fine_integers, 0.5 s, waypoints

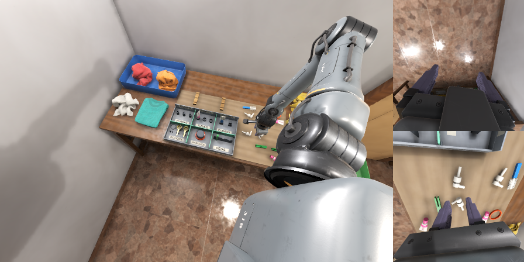R 57 -576 108, -6 -21 -98, 47 -87 16, 36. L 300 400 179, 0 0 -100, 100 0 0, 94. Base. Camera 190 -54 931, 21 -38 -90, -87 -48 0
5735,-57561,10809,28634,6999,-1582,3557,29973,39968,17895,22226,22201,67,9400,0,0,0

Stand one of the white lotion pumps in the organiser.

922,-61709,7319,26523,8116,-9669,3557,29978,40005,17857,22275,22183,80,9400,6,-39,-1
